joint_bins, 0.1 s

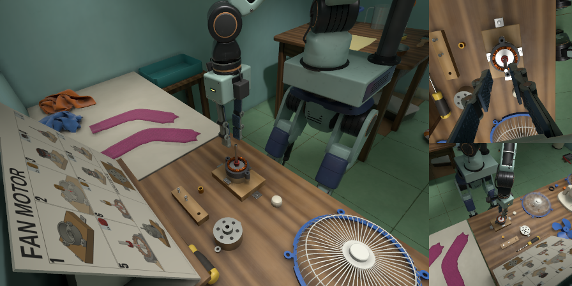R joints -45 35 -57 119 42 48 50, 444 -6 940, 1 1 -100, -100 -5 -1, 31. Torso joints 380. Base. Camera 789 385 1338, -46 -63 -63, -76 65 -10

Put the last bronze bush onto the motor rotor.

139 131 136 119 125 130 106 66 128 128 128 128
